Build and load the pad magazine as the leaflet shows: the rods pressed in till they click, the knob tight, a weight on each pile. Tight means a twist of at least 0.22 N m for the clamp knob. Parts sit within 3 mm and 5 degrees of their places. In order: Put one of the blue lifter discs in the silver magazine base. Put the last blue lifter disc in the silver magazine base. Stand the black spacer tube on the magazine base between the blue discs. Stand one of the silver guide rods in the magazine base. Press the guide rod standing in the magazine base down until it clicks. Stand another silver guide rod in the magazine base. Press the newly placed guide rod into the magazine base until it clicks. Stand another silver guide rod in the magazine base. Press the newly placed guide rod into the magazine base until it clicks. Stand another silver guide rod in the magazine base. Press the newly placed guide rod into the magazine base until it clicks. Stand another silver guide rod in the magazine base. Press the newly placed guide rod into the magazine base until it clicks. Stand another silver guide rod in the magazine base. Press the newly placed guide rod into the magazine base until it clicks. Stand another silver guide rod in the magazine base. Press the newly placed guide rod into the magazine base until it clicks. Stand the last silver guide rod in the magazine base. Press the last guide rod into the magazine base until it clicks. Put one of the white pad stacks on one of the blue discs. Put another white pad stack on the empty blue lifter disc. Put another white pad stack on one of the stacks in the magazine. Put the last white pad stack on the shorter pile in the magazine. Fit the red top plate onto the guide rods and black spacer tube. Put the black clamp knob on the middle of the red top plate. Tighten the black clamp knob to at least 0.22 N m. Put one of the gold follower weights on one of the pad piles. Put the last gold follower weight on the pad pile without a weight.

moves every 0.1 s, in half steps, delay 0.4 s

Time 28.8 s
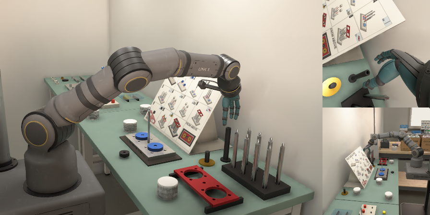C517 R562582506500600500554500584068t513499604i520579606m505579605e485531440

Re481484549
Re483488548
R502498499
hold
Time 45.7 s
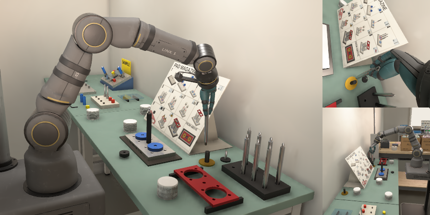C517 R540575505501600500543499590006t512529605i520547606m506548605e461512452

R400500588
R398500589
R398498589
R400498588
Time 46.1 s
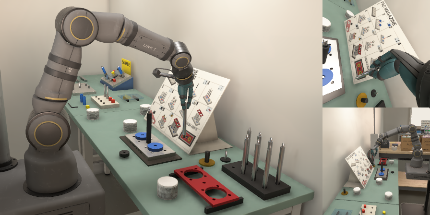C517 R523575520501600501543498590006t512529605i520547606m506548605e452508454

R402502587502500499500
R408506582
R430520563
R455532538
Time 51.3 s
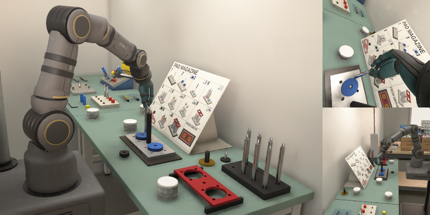C517 R490583548501600500543500590007t513530605i520550606m506549605e445508460

Rt501513496i499498499m499494498
R502502499t501510497i499499500
R502508499
R502514499t500508497i499497499
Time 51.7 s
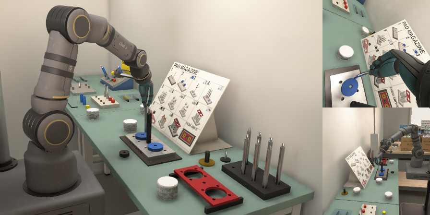C517 R490583548501600500543499590002t513532605i520544605m506548606e445508460

R501520497t500509497m500493497
R501524497t500510496i499496498
R501528497t501512496m500493497
hold
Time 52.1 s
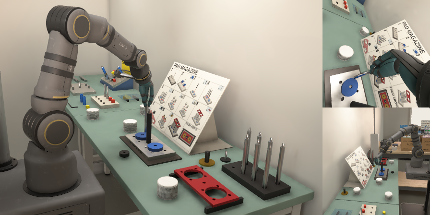C517 R491583549501600501543499590000t513534605i520545605m505549606e445508460

R502526499
R502520499
R502510499
R502500499
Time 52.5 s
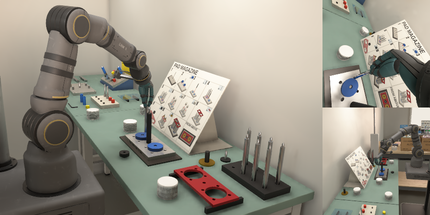C517 R491584548501600502543498590000t513533605i520544605m505548606e446508460

R502494499
R502492499
hold
R503492501t500508497i499497499m500494497
Rt500509497m500493497
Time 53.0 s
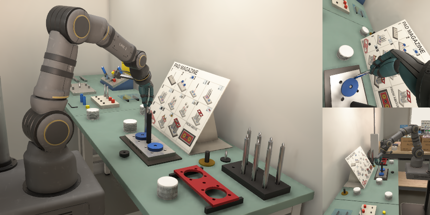C517 R491584548501600501543499590000t513534605i520545605m505548606e446508460

Rt500510496m500493496
Rt500512495i499496498m500493496
Rt500509497i500497499m500495497
Rt500503499i500499500m500498499
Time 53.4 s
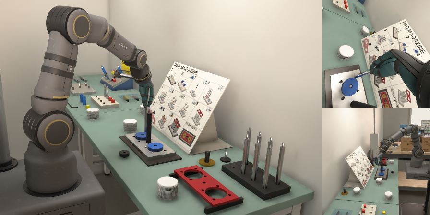C517 R490583548500600500543500591000t514534605i520545605m505549606e445508460

R500494500500502500500t500499500i500501500m500501500
Rt500499500i500502500m500502500
R502496499500500500500t500499500i500503500m500504501
R501478497t500498499i500504500m500504500
R505458493500502500500t500494499i500506500m500506500
R529452470500510500500t500489499i500511500m500509499
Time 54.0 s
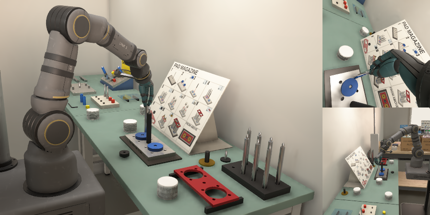C517 R491583549501600500543499590001t513532605i520544605m506547605e445508460

R558460444498520501500t500491500i500509501m500506500
R586476419499526503500
R599486406501528502500
R605492400500528500500
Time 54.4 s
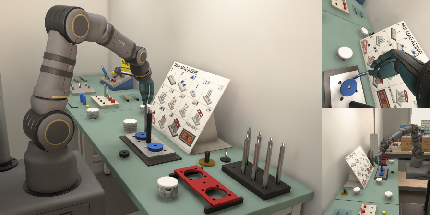C517 R491580548501600500543499590008t513530605i520548605m506552606e444507459

R607494399500528500500
R606496397500528500500
R608496396500528500500
R608496396500528500500
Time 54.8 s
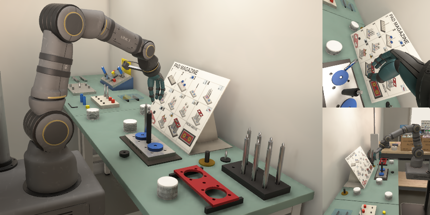C517 R502575538500600500554500584024t513521604i520557606m506558606e443507455

R609496398497528499500
R607498399498530501500
R607496399499530498500
R606496397500530500500
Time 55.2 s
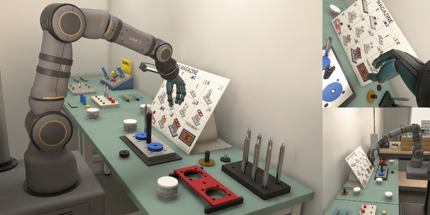C517 R519574521500600501566499575025t513521605i520557606m506558606e444506453

R606496397499528498500
R606496397500528500500
R606498397500528500500
R607498399500528500500
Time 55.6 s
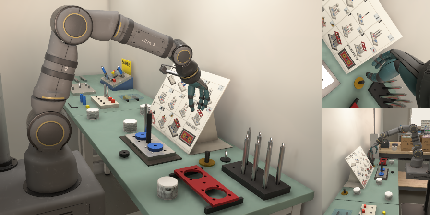C517 R536573505500600500578500563025t513521605i520557606m506558606e450508453

R601502405499528498500
R578518426499526498500
R550532450499522498500
R525532475
